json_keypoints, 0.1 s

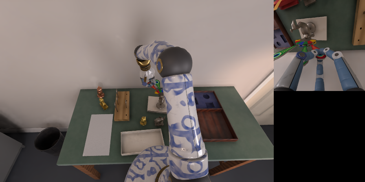R 605 47 191, 4 -25 -97, 68 71 -16, 0, tips 0 -5 146, 6 3 146, -8 7 147. Base. Head -2 50. Camera 17 150 826, 64 -2 -76, -3 -100 0
{"arm": {"points": [601.1, 76.6, 307.1, 598.5, 39.4, 192.6, 612.2, 53.7, 189.4], "thumb": [0.0, -5.1, 145.6], "index": [6.2, 3.0, 145.7], "middle": [-8.4, 7.1, 146.9]}, "base": [0.0, 0.0, 0.000], "head": [-0.029, 0.870]}

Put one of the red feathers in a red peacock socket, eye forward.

{"arm": {"points": [600.1, 70.8, 300.8, 592.7, 27.5, 187.6, 618.0, 53.8, 181.9], "thumb": [0.0, 12.5, 134.8], "index": [-15.9, -8.7, 129.4], "middle": [16.4, -9.3, 128.4]}, "base": [0.0, -0.1, 0.000]}
